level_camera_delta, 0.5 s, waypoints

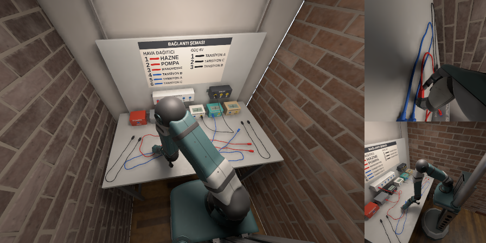R -157 797 423, 7 76 65, -99 0 10, 13, tips 14 26 124, 16 65 125, 6 43 74. Base. Head -7 50. Camera 811, 0 77 64, 100 0 0

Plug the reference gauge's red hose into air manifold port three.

R499501499500500500487t502509500i500495500m500500500 B500500500
